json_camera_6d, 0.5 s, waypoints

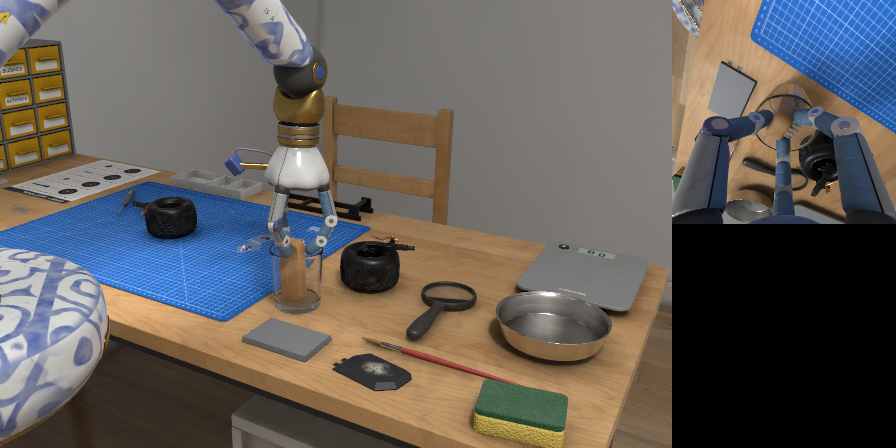R -61 30 1025, -5 96 28, 51 -22 83, 28, tips 0 -22 145, 20 10 145, -20 10 145. Camera 483, 0 -94 -35
{"arm": {"position": [-0.061, 0.030, 1.025], "rotation": [-0.861, -0.182, 0.476, 0.507, -0.216, 0.834], "gripper": 0.028, "thumb": [0.000, -0.022, 0.145], "index": [0.020, 0.010, 0.145], "middle": [-0.020, 0.010, 0.145]}}

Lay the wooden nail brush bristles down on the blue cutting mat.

{"arm": {"position": [-0.061, 0.011, 1.018], "rotation": [-0.860, -0.182, 0.476, 0.507, -0.216, 0.834], "gripper": 0.013, "thumb": [0.000, -0.014, 0.142], "index": [0.007, 0.005, 0.141], "middle": [-0.007, 0.005, 0.140]}}
